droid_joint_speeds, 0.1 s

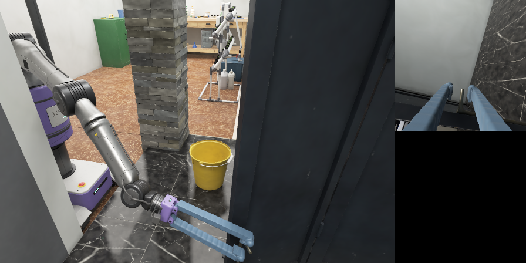R joints 29 97 39 -41 -35 -73, 1200 -479 516, 95 -10 -29, -31 -17 -94, 48. Torso joints 10. Camera 1155 -990 1240, -19 85 -50, 98 21 0

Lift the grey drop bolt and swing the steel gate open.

[0.04, -0.37, 0.90, 0.47, -0.41, -0.58, 0.73, 0.000]
